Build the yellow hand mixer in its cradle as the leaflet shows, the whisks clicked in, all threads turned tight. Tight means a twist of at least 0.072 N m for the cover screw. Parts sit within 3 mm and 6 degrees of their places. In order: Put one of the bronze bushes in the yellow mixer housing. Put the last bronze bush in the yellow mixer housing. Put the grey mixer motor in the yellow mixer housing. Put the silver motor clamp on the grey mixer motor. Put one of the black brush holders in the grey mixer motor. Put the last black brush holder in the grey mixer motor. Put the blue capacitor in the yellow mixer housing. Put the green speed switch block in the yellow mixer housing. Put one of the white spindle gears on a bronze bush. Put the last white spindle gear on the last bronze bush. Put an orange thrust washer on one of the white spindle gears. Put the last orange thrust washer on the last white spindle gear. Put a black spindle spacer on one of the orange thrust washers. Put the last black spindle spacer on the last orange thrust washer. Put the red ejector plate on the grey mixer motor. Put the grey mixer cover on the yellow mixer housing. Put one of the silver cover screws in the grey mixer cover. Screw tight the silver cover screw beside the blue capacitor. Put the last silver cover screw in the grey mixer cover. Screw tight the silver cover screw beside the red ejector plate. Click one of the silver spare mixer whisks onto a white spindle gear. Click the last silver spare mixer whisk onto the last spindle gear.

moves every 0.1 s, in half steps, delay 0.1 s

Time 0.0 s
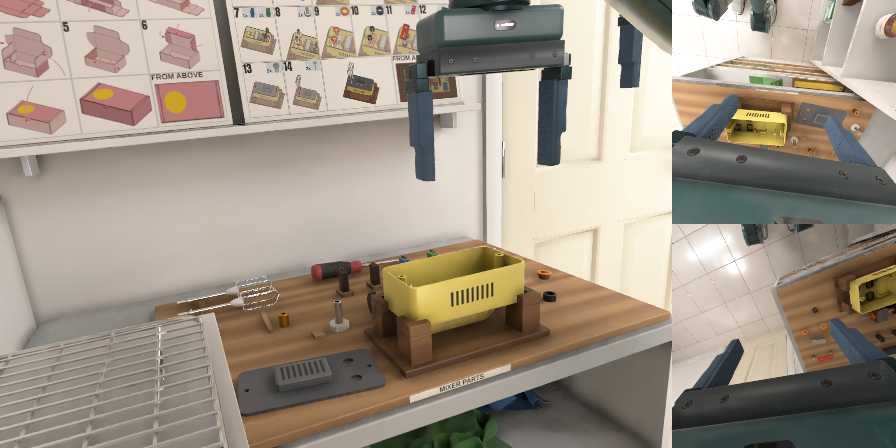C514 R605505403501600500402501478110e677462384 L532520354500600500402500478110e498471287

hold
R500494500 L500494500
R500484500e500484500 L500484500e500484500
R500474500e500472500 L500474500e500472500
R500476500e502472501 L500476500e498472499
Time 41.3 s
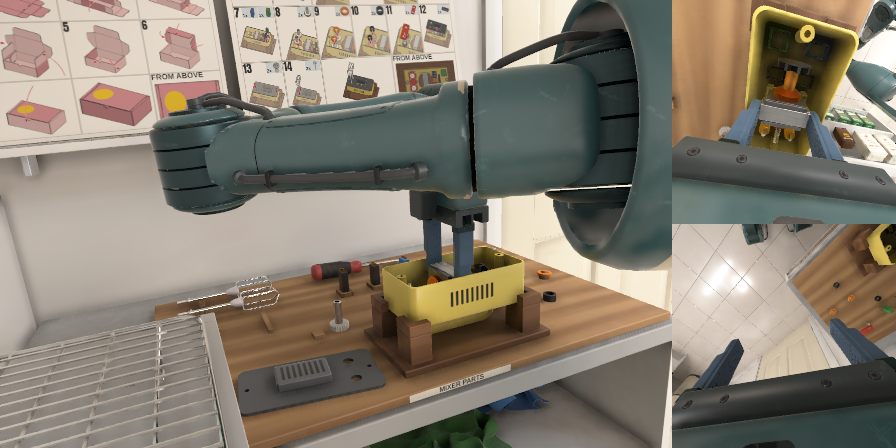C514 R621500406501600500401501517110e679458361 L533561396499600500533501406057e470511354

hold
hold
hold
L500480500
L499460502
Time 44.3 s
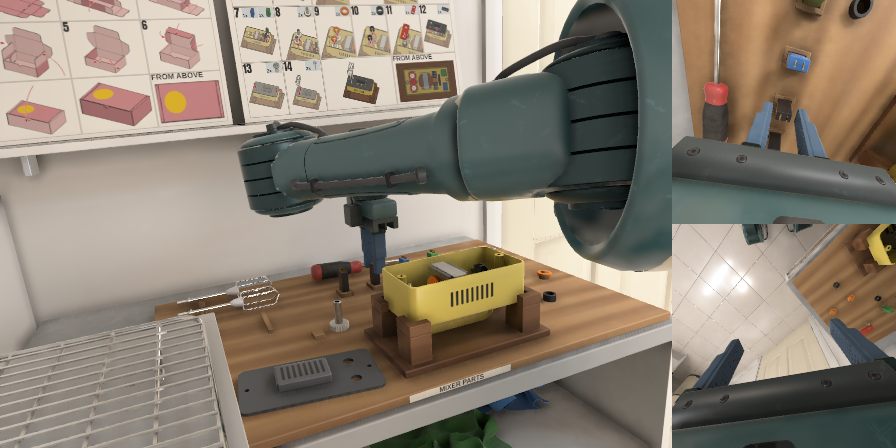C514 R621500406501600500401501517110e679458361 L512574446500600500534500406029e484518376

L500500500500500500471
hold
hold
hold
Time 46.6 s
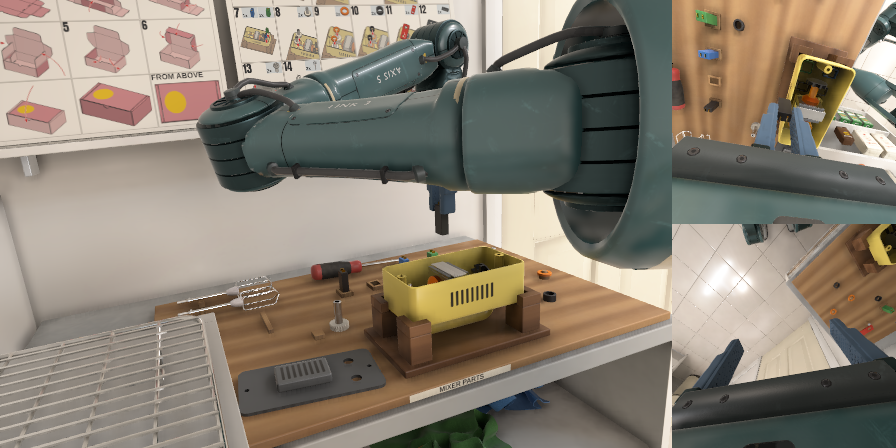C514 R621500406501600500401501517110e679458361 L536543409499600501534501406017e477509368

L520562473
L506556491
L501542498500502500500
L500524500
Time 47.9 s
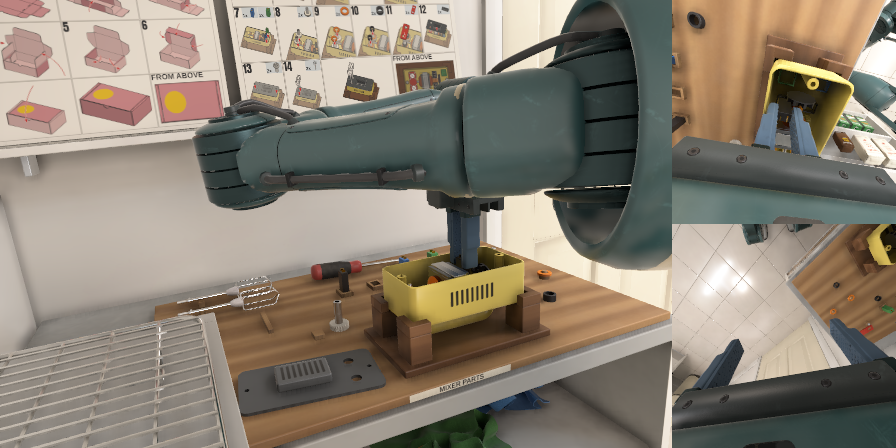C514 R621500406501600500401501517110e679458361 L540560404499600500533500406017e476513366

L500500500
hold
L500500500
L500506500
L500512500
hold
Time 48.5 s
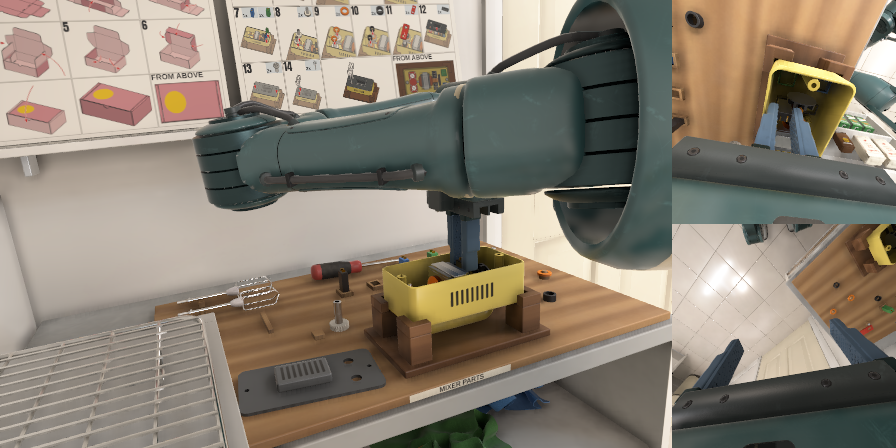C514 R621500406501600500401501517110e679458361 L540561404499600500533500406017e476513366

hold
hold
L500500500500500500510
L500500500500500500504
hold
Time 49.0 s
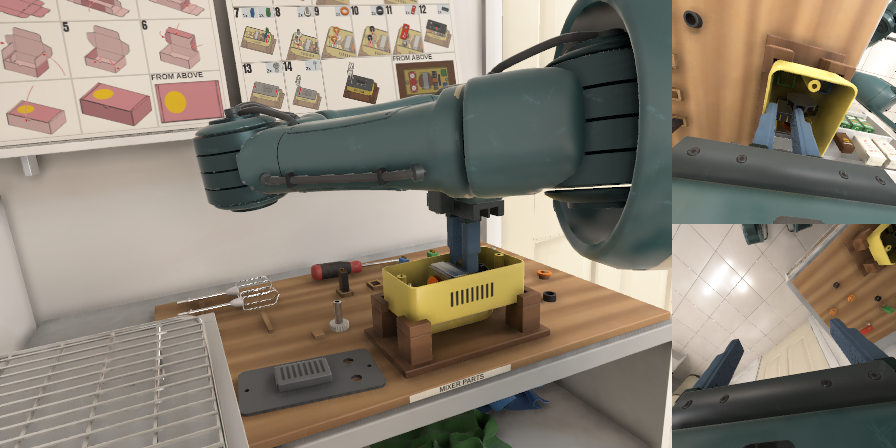C514 R621500406501600500401501517110e679458361 L540561404499600500533500406023e476513366

hold
hold
hold
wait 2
L500484500
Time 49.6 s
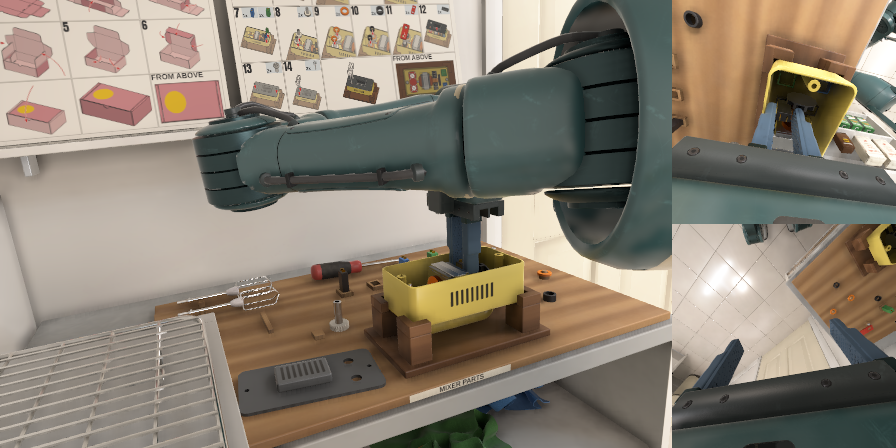C514 R621500406501600500401501517110e679458361 L540561404499600500533500406021e476513366

L500466500
L499450502
L491444507500500500509
L466454529
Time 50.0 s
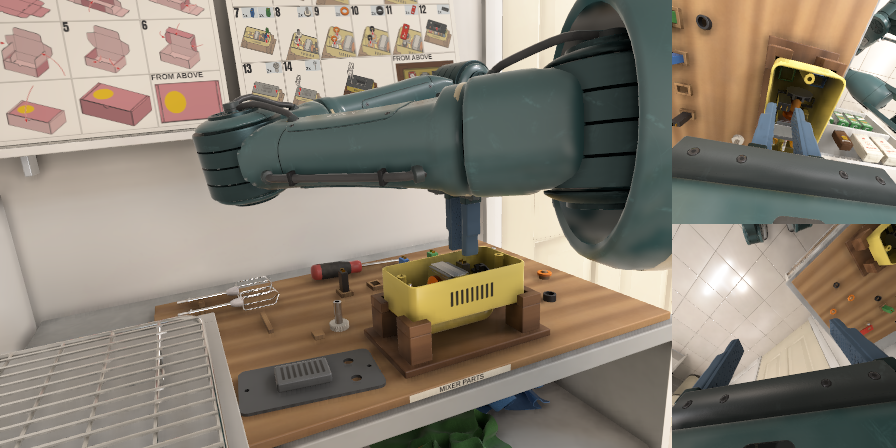C514 R621500406501600500401501517110e679458361 L540553404499600500533501406021e476512366

L440472551
L423490566
L413502575
L413512577
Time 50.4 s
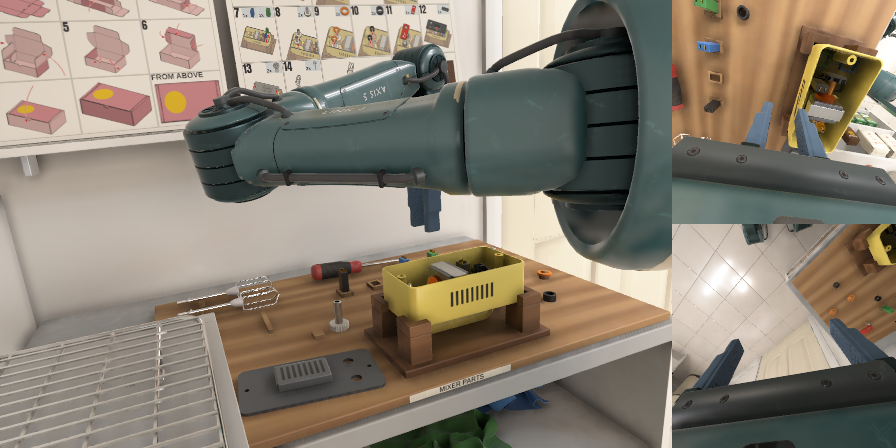C514 R621500406501600500401501517110e679458361 L527548416499600500533500406030e475510364

L413520577
L415530576
L418540573e507500514
L433550559e509502515
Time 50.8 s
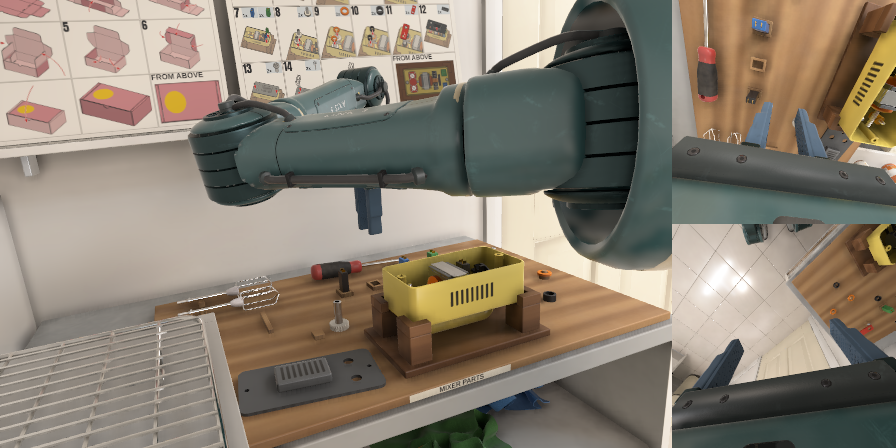C514 R621500406501600500401501517110e679458361 L508553432500600499533499406030e475512365

L447554545502500501500e509510515
L469552528
L486540514
L497522503
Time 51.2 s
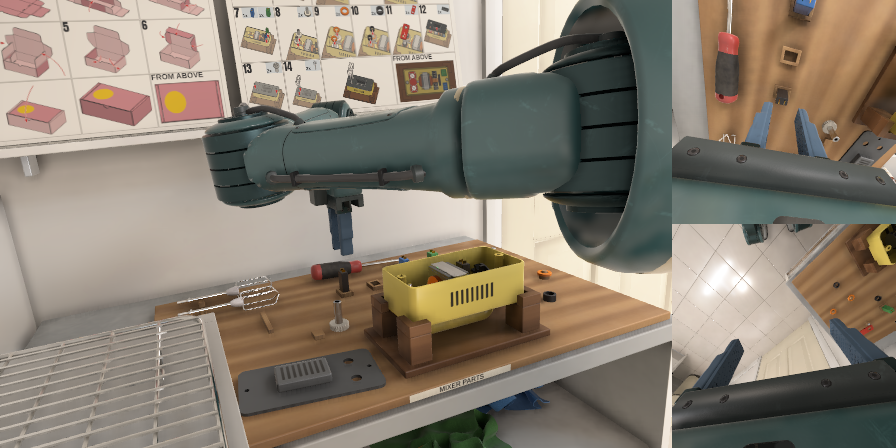C514 R621500406501600500401501517110e679458361 L498564441500600499533499406030e477513368

hold
hold
hold
L500512500
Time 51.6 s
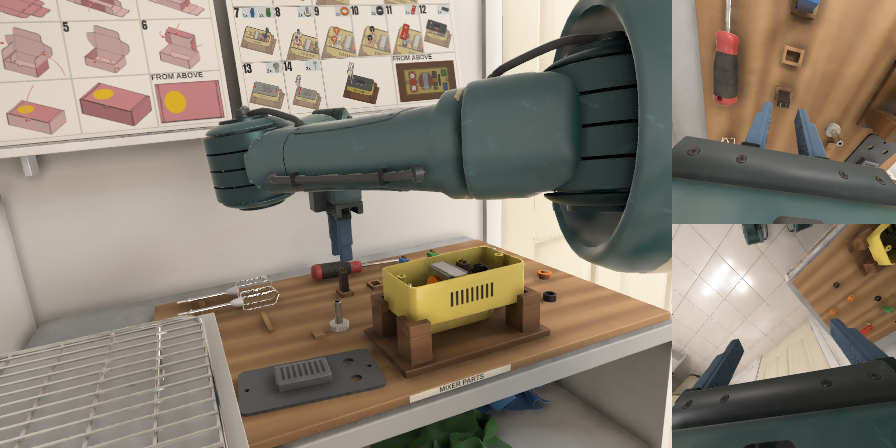C514 R621500406501600500401501517110e679458361 L498565441499600500533500406030e477514368

L500522500500498500500
L500528500
L499530502
L500528500
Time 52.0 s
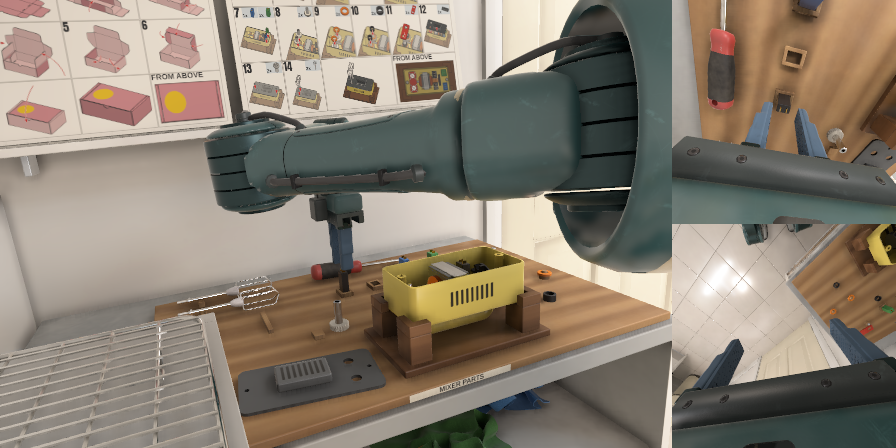C514 R621500406501600500401501517110e679458361 L498570441500600500534500406030e477515368

L500524500
L500514500
hold
hold
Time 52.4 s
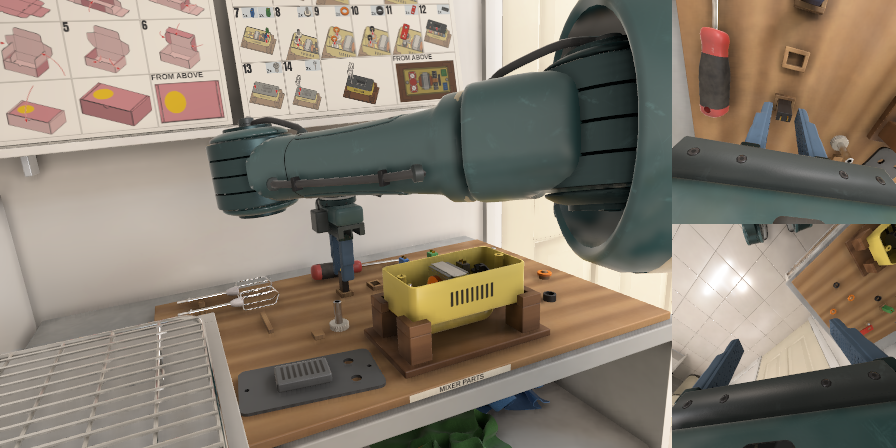C514 R621500406501600500401501517110e679458361 L498574441500600500534500406030e478516368

L500498500500500500470
hold
hold
hold
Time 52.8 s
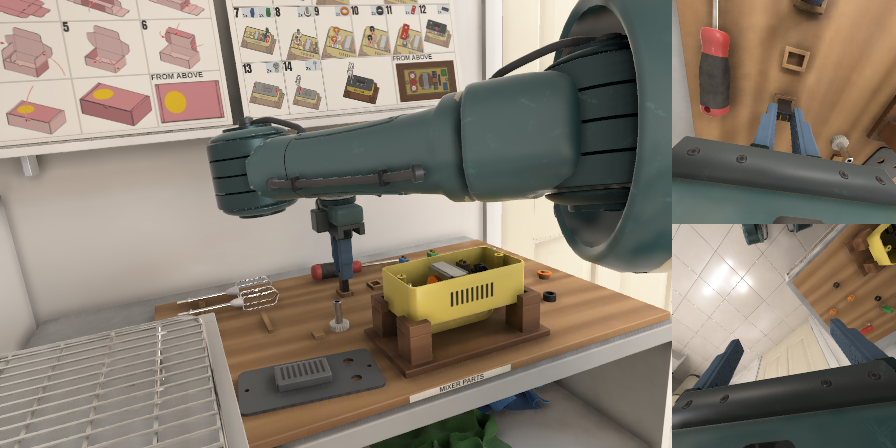C514 R621500406501600500401501517110e679458361 L498574441500600500534500406018e478516368

hold
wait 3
L500486500
L500470500
L501456498
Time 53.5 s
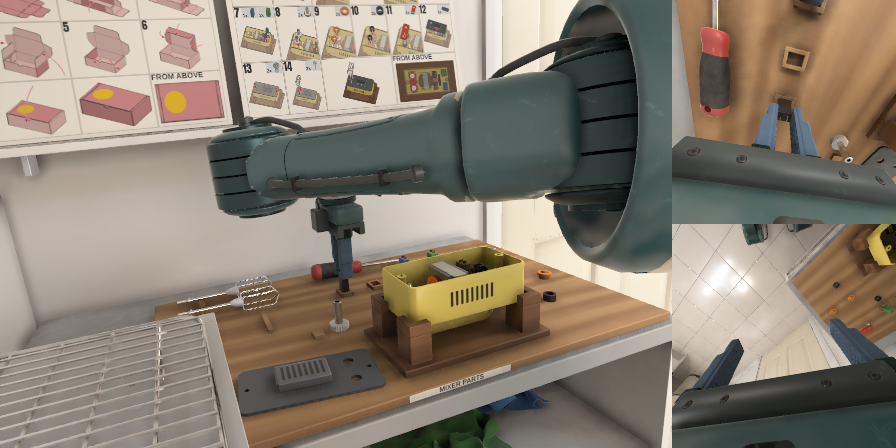C514 R621500406501600500401501517110e679458361 L498573441500600500534500406017e478516368

L503448497
L511430489
L522414479
L541410458
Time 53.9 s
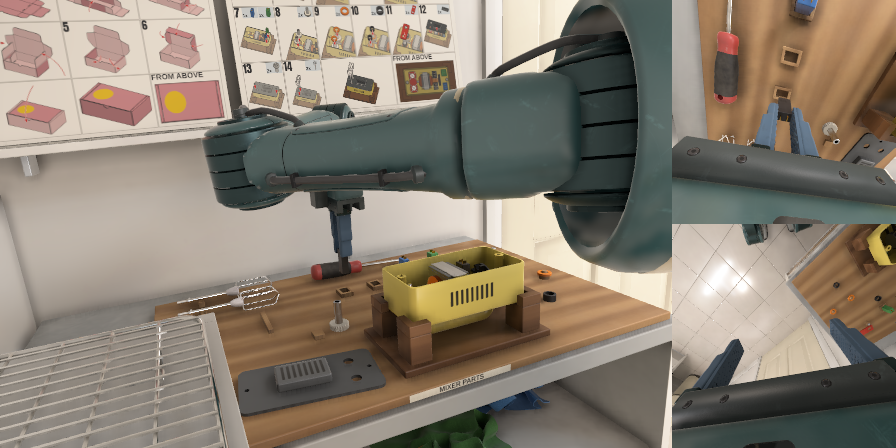C514 R621500406501600500401501517110e679458361 L499561440499600500534500406017e477513368

L558416442
L570430429
L577448421
L583466417
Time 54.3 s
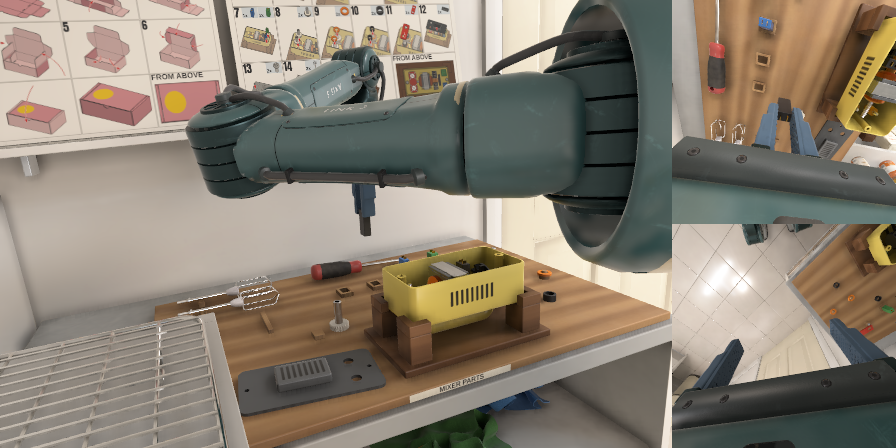C514 R621500406501600500401501517110e679458361 L511543428499600501534501406017e475509365

L588480413
L588494411
L588508413e504494506
L580528420498502499500
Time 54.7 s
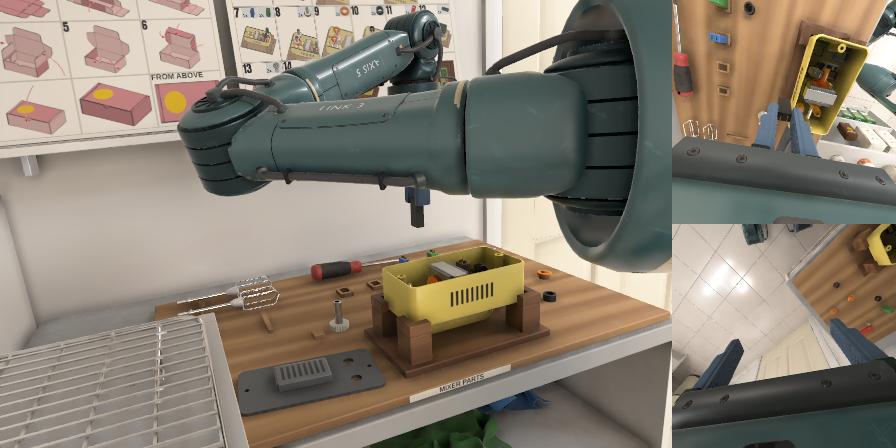C514 R621500406501600500401501517110e679458361 L529538410499600501534502406017e474508363

L569546431
L543560457
L520566482
L506558496
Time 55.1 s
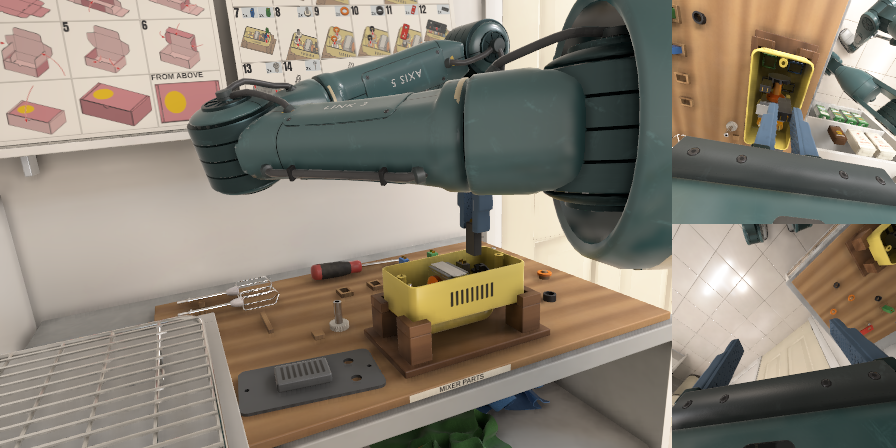C514 R621500406501600500401501517110e679458361 L542546396499600501533501406017e476509366

L501544498
L500524500
hold
hold
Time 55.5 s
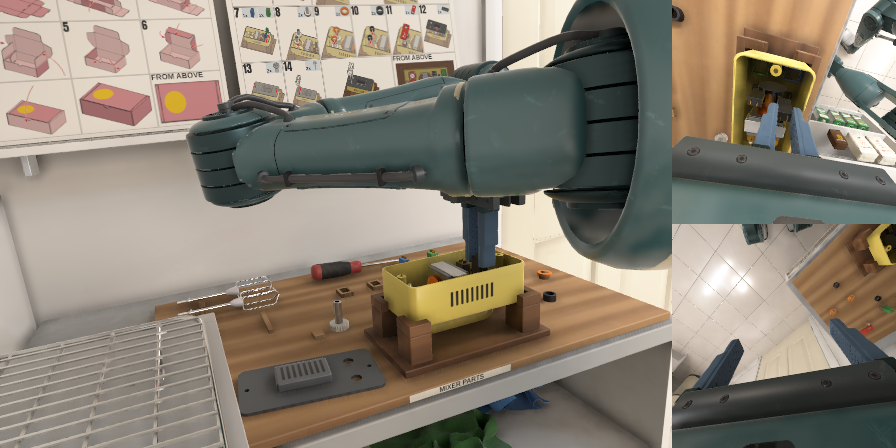C514 R621500406501600500401501517110e679458361 L543556395499600500533501406017e475512364

L502508501
L502516501
L502518501
L500514500
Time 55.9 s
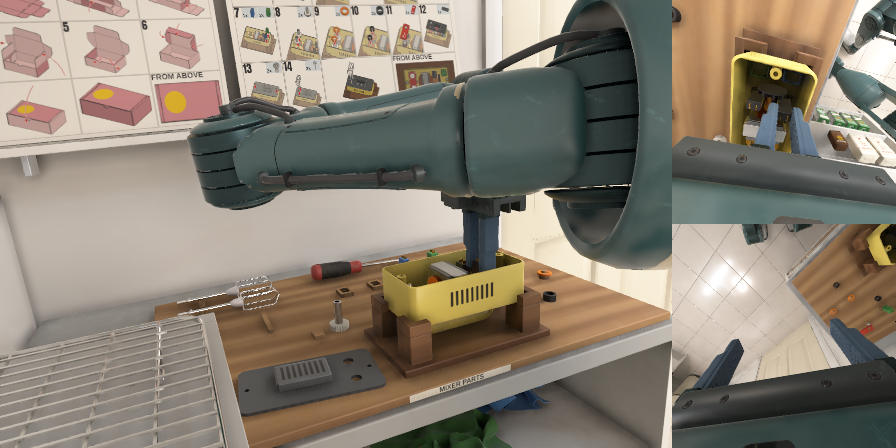C514 R621500406501600500401501517110e679458361 L543558395499600500533500406017e475512365

hold
hold
hold
L500506500
L500512500
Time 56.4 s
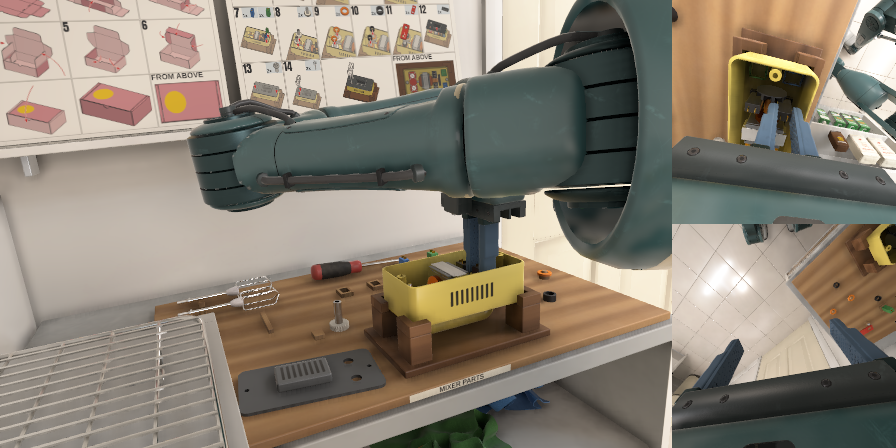C514 R621500406501600500401501517110e679458361 L543560395499600500533500406017e475513364

L500510500
L500504500
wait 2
L500502500
L500500500500498500510
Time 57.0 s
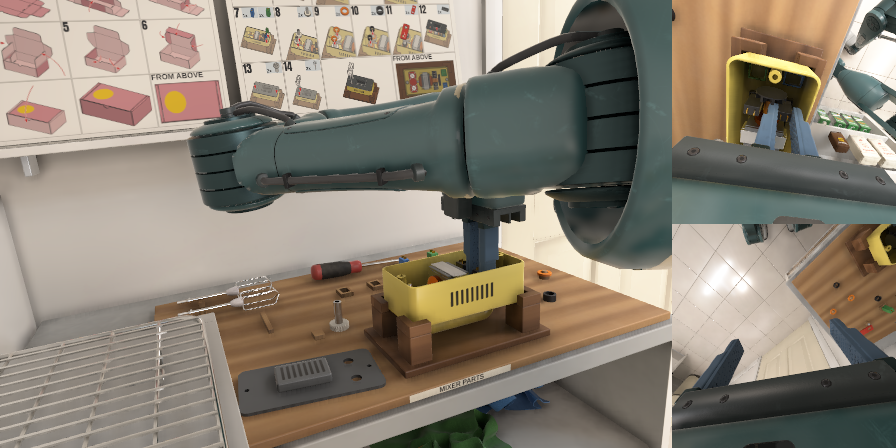C514 R621500406501600500401501517110e679458361 L543561395500600500533500406017e475513364

L500500500500498500504
L500500500500500500500
hold
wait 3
L500482500
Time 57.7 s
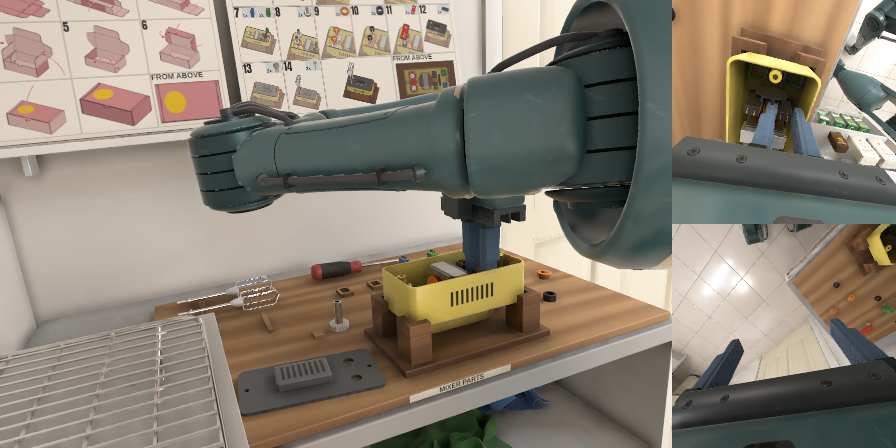C514 R621500406501600500401501517110e679458361 L543561395500600500533500406021e475513364

L498464506500496500503
L492456531500474500500
L481458562500446500500
L472470590500428500500e512490522
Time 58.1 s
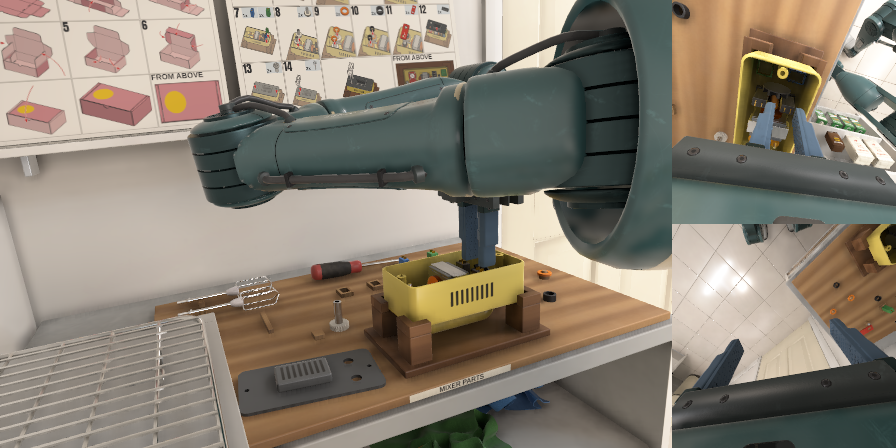C514 R621500406501600500401501517110e679458361 L542555398499600500541501409024e475512365

L464484609500418500500e518492529
L461498616500416500500
L463508617500416500500
L463520617502414501500
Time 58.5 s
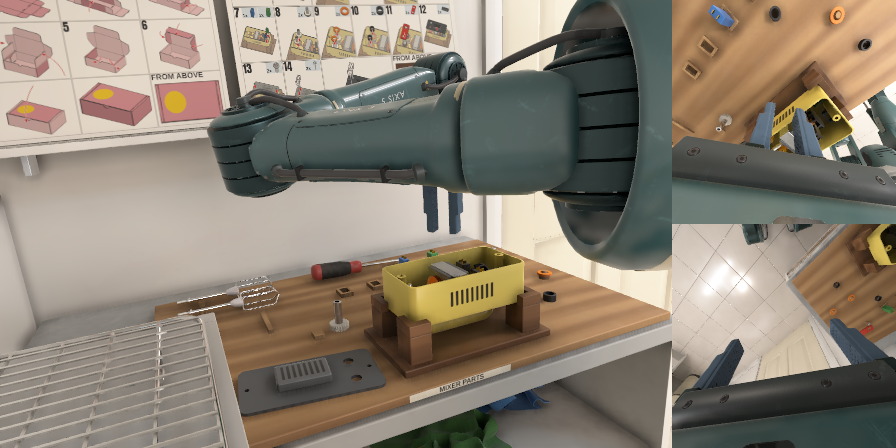C514 R621500406501600500401501517110e679458361 L535551420500600499585500447024e479511371

L465532611501416503500
L469544597501422503500
L475552576502432501500
L484552550502448501500
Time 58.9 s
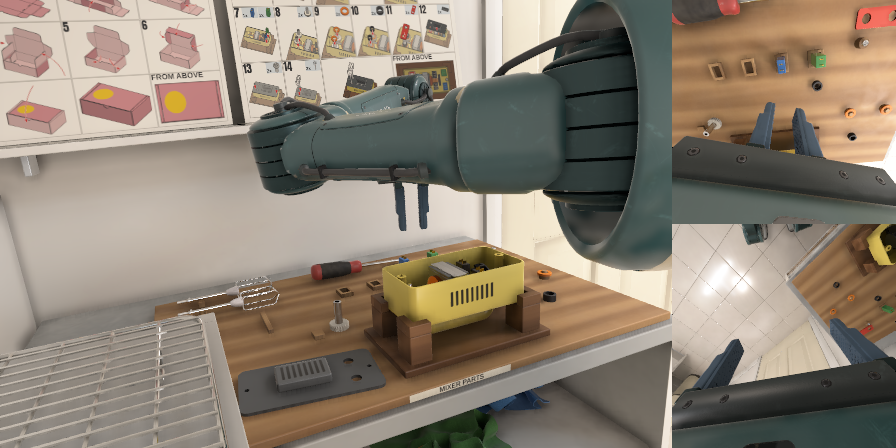C514 R621500406501600500401501517110e679458361 L528556443500600499600500505024e488513381

L493542523502466501500
L497526507502482501500
hold
L500502500
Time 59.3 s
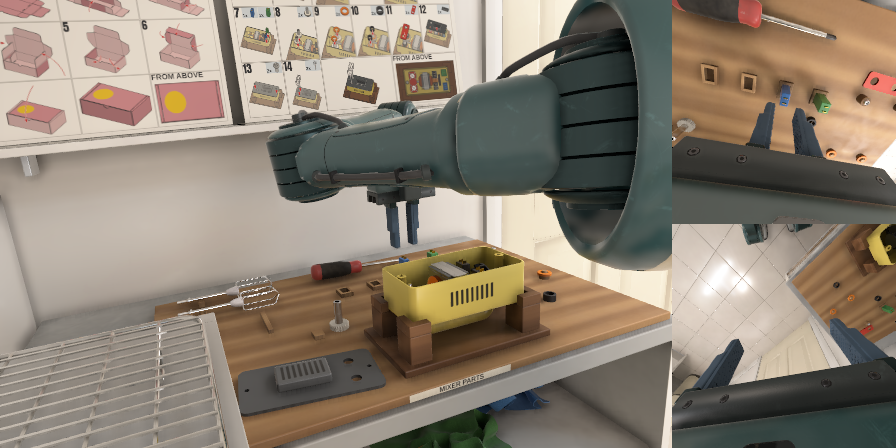C514 R621500406501600500401501517110e679458361 L526565450500600500594500533024e491516384

hold
hold
hold
L500510500
L500522500
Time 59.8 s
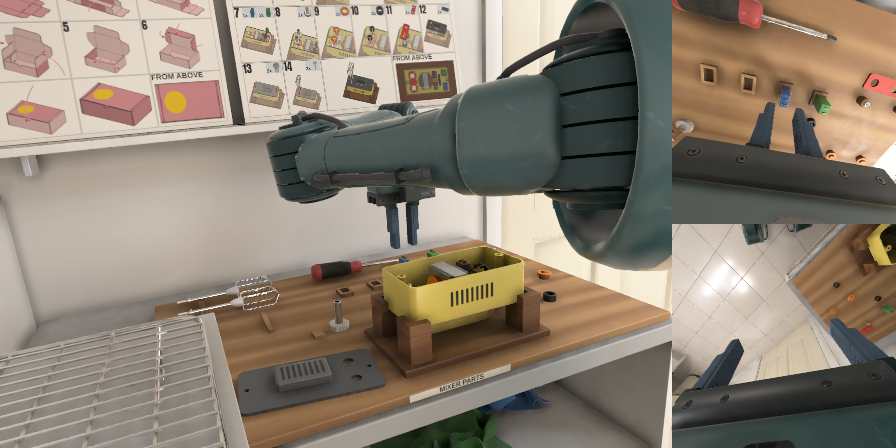C514 R621500406501600500401501517110e679458361 L526565450500600500594500534024e491516383

L500530500
L500530500
L500526500
L500524500
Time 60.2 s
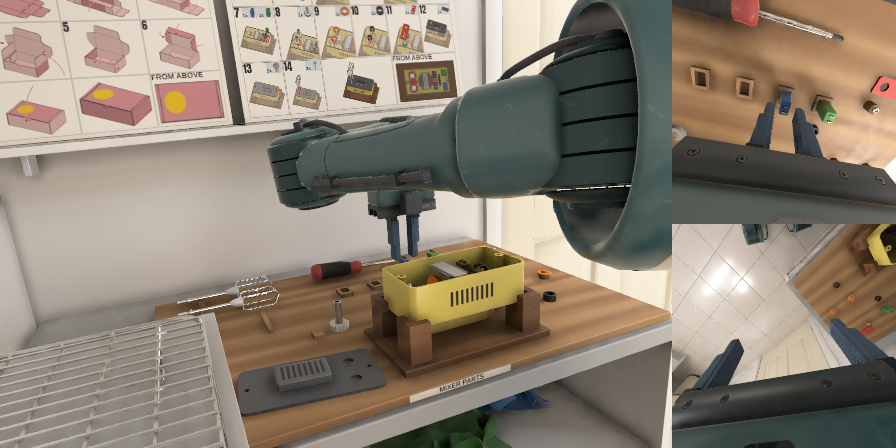C514 R621500406501600500401501517110e679458361 L526572450500600500594500533024e491518383

L500514500
hold
hold
L500500500500500500476
hold
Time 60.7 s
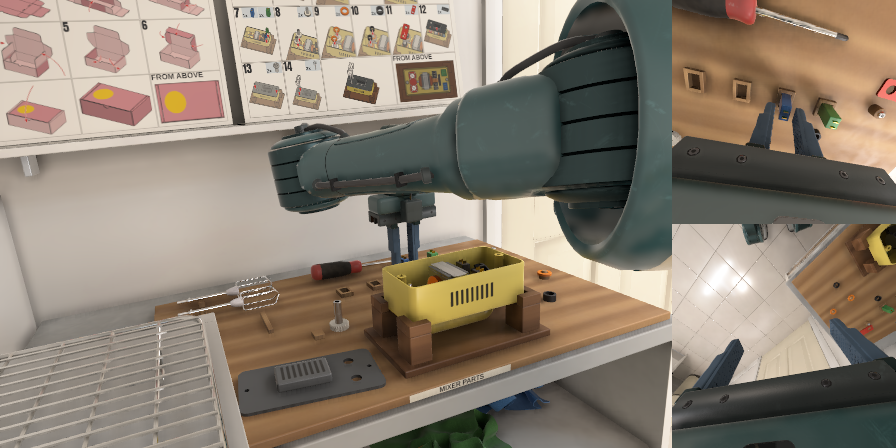C514 R621500406501600500401501517110e679458361 L526574450500600500594500533024e491519383

hold
hold
hold
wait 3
L500484500
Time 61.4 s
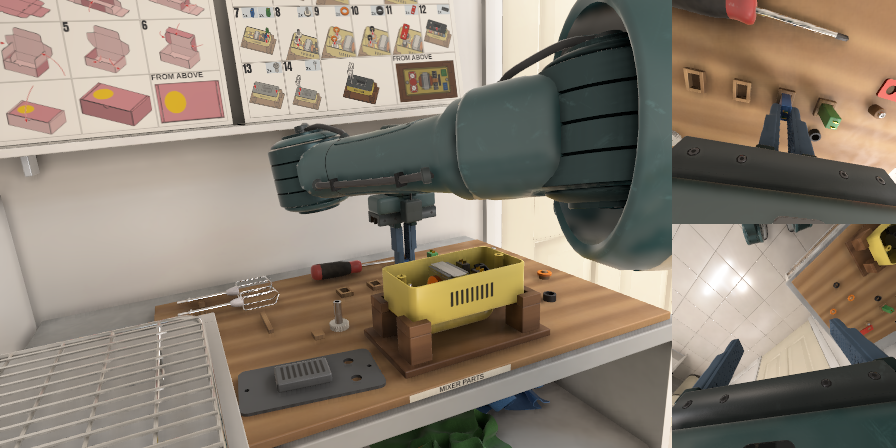C514 R621500406501600500401501517110e679458361 L526574450500600500594500533011e491519383

L500470500
L500458500
L502450496
L508434486
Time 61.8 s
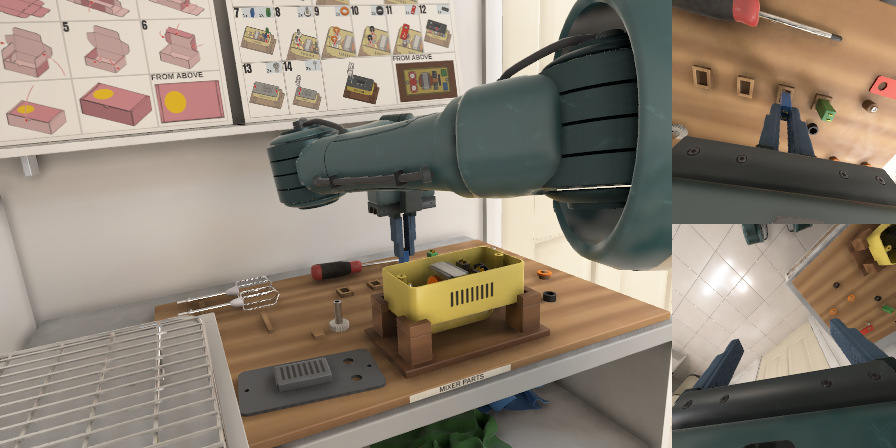C514 R621500406501600500401501517110e679458361 L526568450500600500594500533011e491517383

L515420474
L525414450501500498500e479466483
L534418427
L541434411499500497500
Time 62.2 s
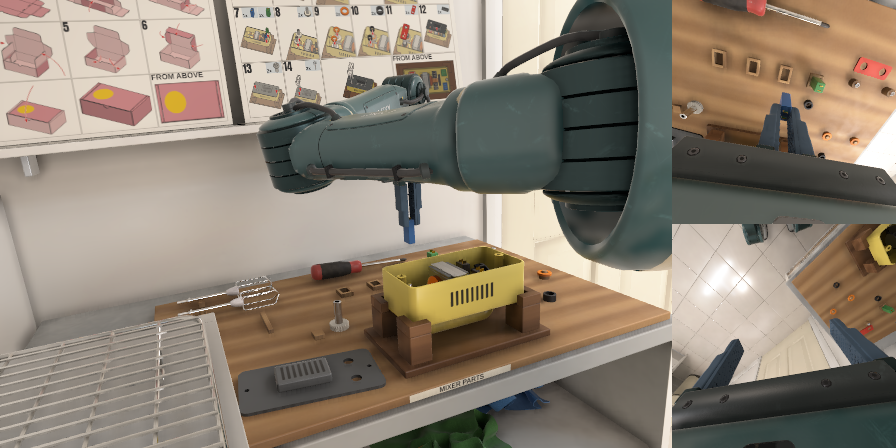C514 R621500406501600500401501517110e679458361 L529552444500600501594499534011e488512381

L549450401499500497500
L551466396499500497500
L554478390
L554492388499500497500
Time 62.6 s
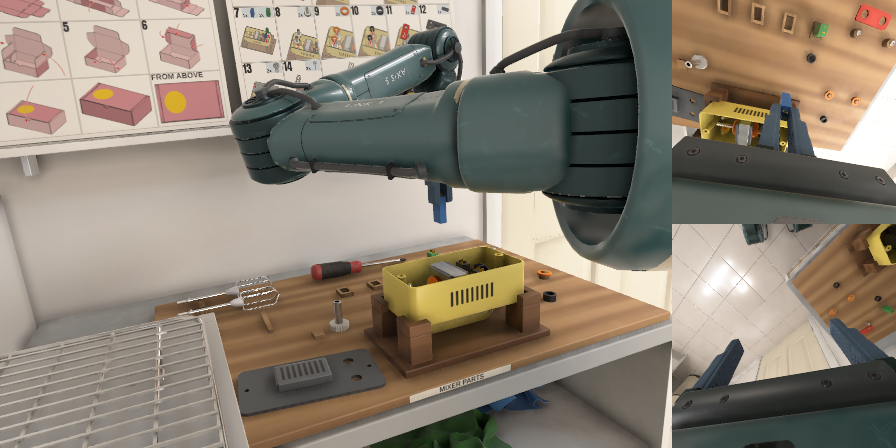C514 R621500406501600500401501517110e679458361 L539541423502600502594498534011e483508376

L553506392
L544524408497500497500
L532540431
L518554462
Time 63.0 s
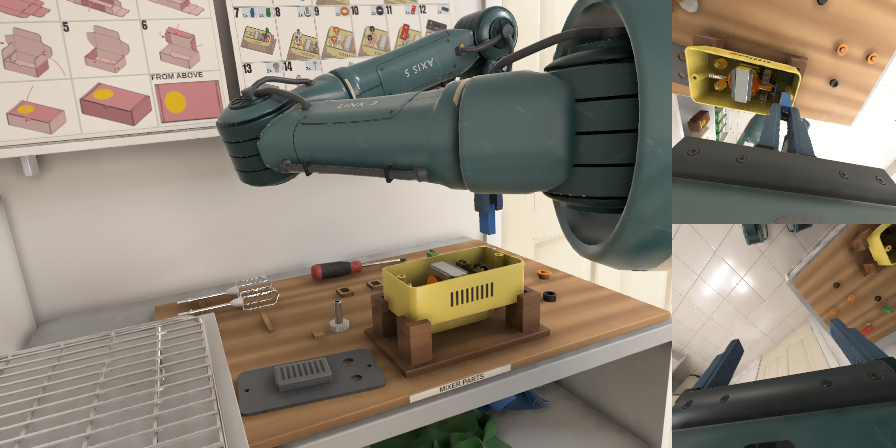C514 R621500406501600500401501517110e679458361 L550541401503600502594496533011e481508373

L508560486
L503554499
L500542500
L500524500
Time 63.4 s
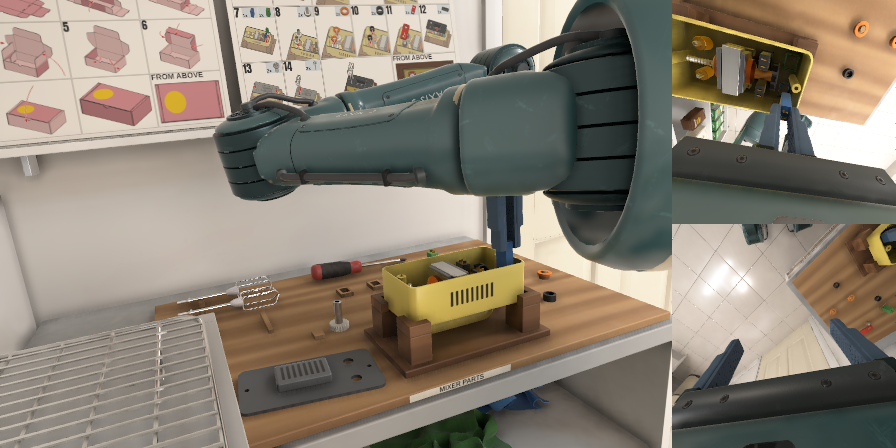C514 R621500406501600500401501517110e679458361 L552553396504600501594496534011e480512372

hold
hold
hold
L500508500
L500516500
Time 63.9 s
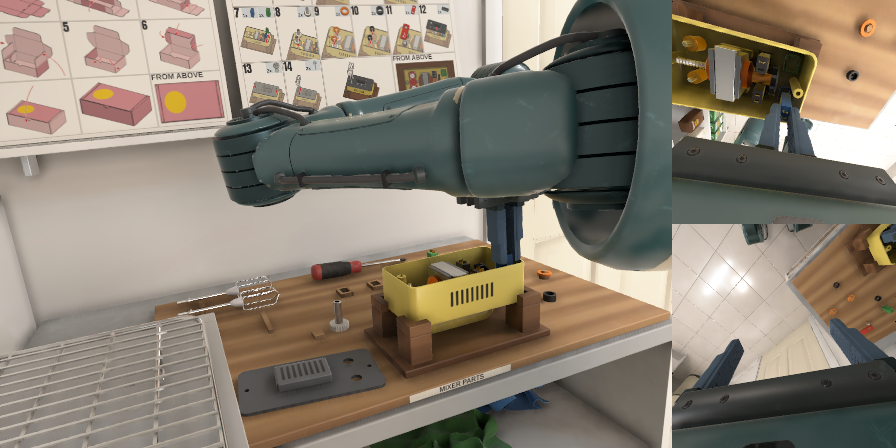C514 R621500406501600500401501517110e679458361 L552556396504600501594496533011e479513371

L500518500
L499514502
L500508500
hold
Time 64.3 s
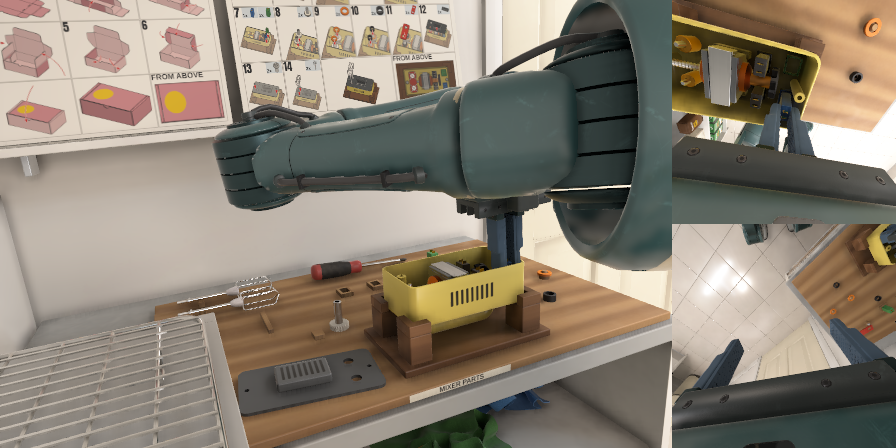C514 R621500406501600500401501517110e679458361 L552560396504600501594496533011e479514371

L500500500
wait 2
L500506500
L500512500
L500510500
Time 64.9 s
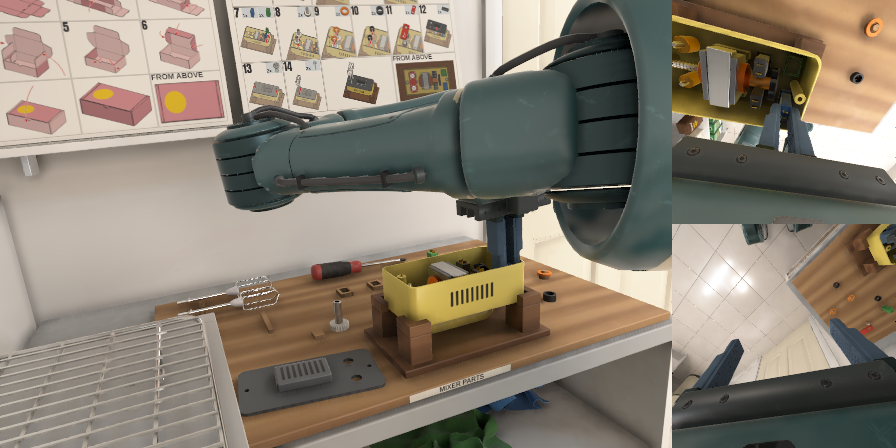C514 R621500406501600500401501517110e679458361 L552560396504600501594496533011e479515371

hold
hold
L500502500
L500500500500500500510
L500500500500500500503
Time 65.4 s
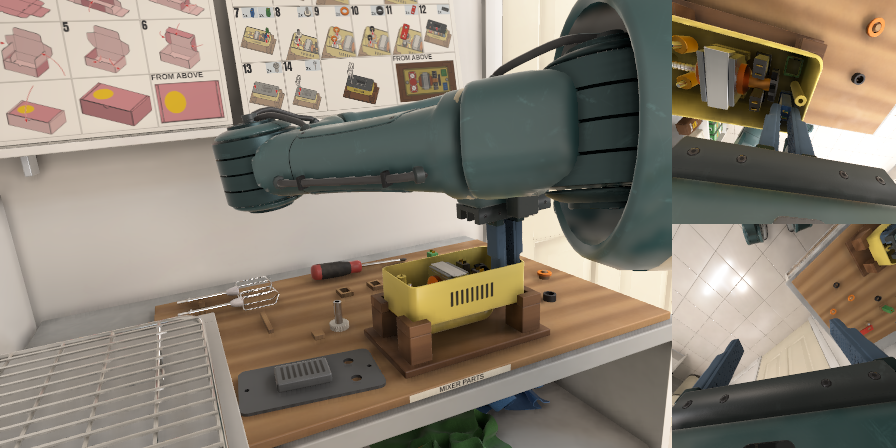C514 R621500406501600500401501517110e679458361 L552561396504600501594496533011e479515370

hold
hold
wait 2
L500484500e501488503
L500466500e499482502
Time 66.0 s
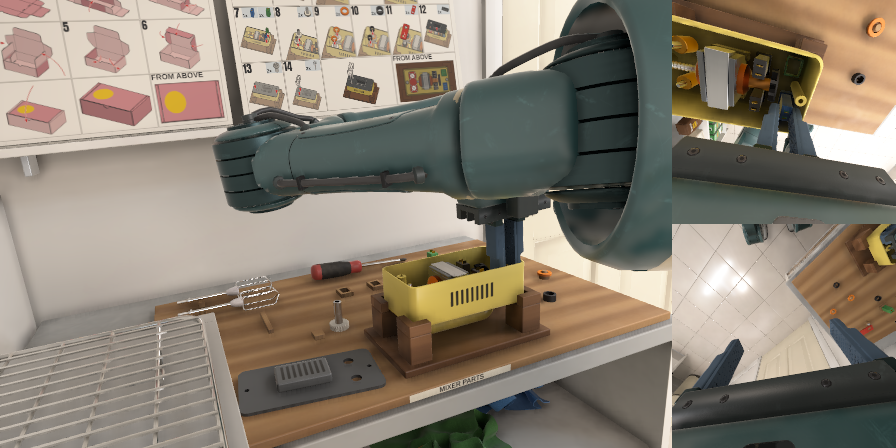C514 R621500406501600500401501517110e679458361 L552561396504600501594496533014e479515370

L499450508
L495446522500500500513
L488458556499502502500
L483476590
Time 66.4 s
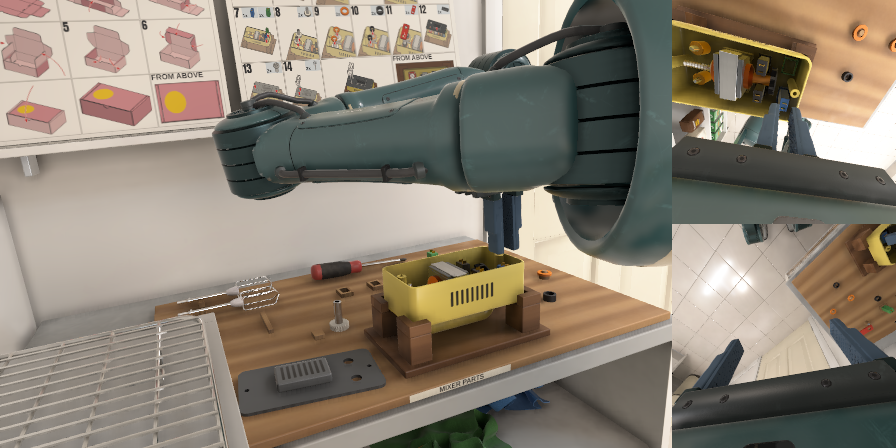C514 R621500406501600500401501517110e679457361 L551552398504600502594496533017e480511372

L479492610
L476502616499502502500
L475510619501502503500
L475518619501502503500
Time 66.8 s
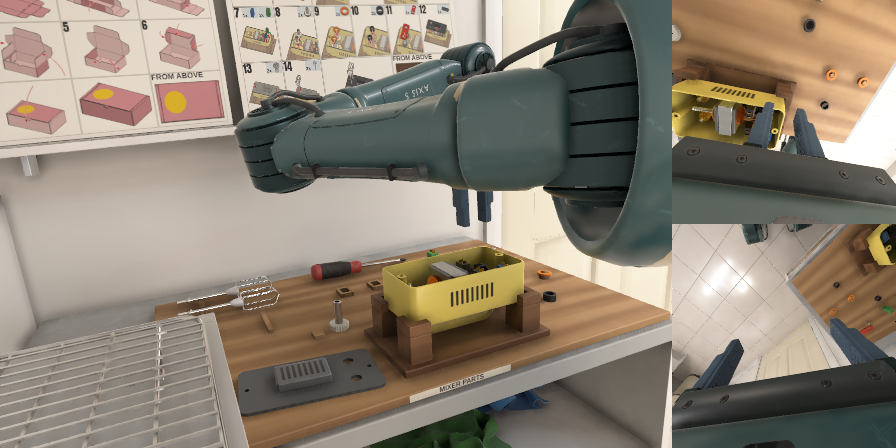C514 R621500406501600500401501517110e679457361 L547549420503600500595497532027e485511378

L476528618501502503500e545500542
L476538611
L480546598503500503500
L484554576
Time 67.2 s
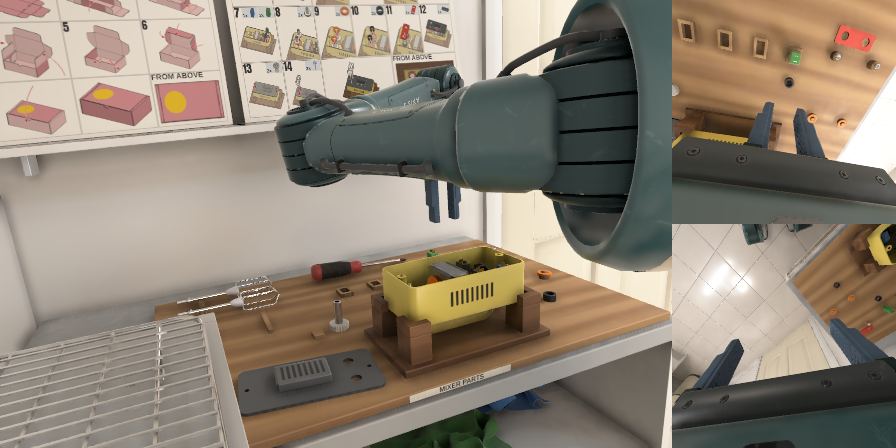C514 R621500406501600500401501517110e679458361 L542554445502600499595499531027e495512387

L490552546501502503500
L495540522
L499524508
hold
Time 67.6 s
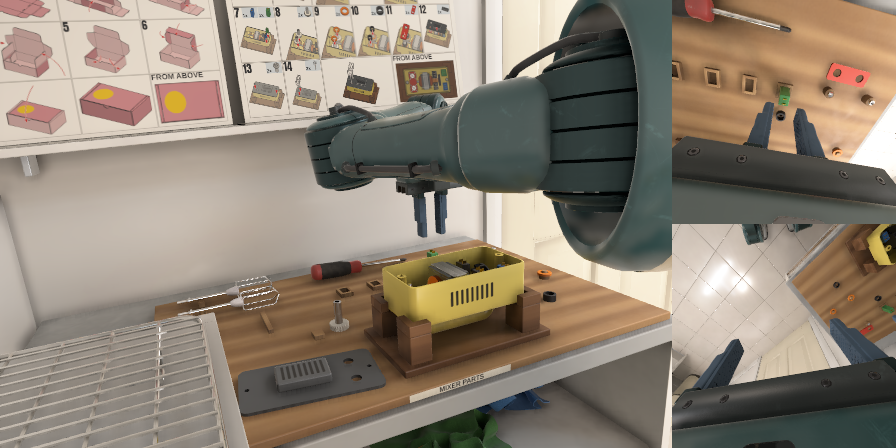C514 R621500406501600500401501517110e679458361 L540564456500600499595500530027e501515392

L500502500
hold
L500502500
L500510500502498501500
L500520500502496501500
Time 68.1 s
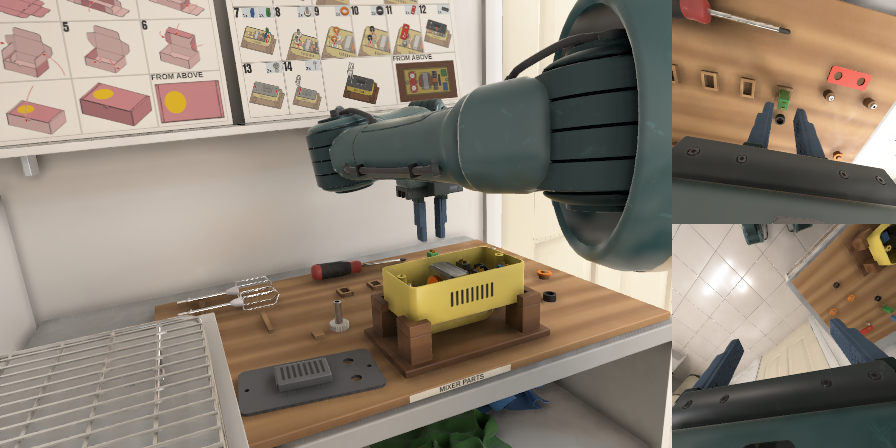C514 R621500406501600500401501517110e679458361 L540565457500600500595500530027e501516392

L500528500500496500500
L500530500
L500528500
L500524500
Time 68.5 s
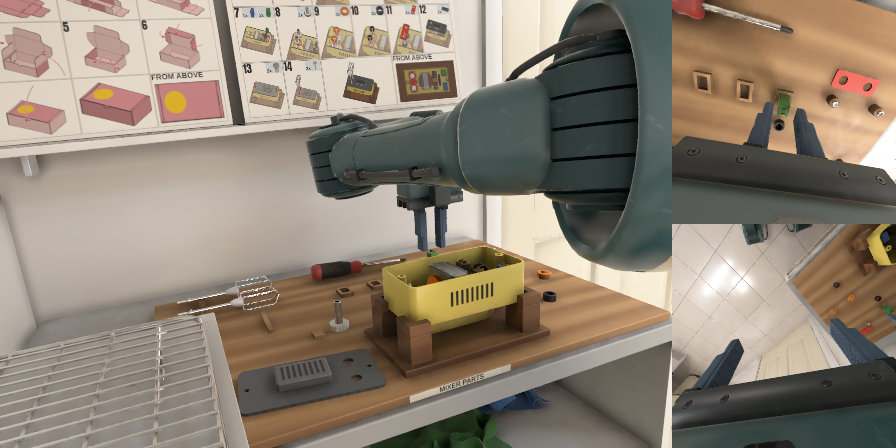C514 R621500406501600500401501517110e679458361 L540570456500600500595500533027e501518391

hold
L500504500
hold
L500500500500500500473
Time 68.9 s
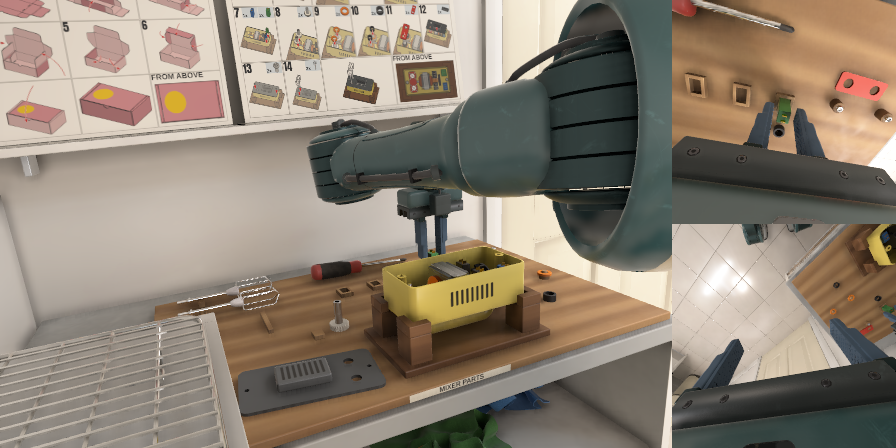C514 R621500406501600500401501517110e679458361 L540574456500600500595500532027e501519391

hold
hold
hold
hold
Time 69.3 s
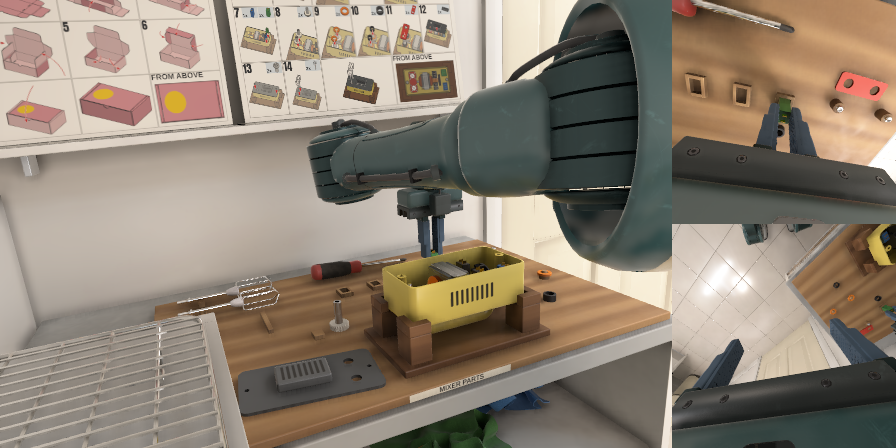C514 R621500406501600500401501517110e679458361 L540574456500600500595500533014e501519391

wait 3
L499484502
L500470500
L500458500
L502450496
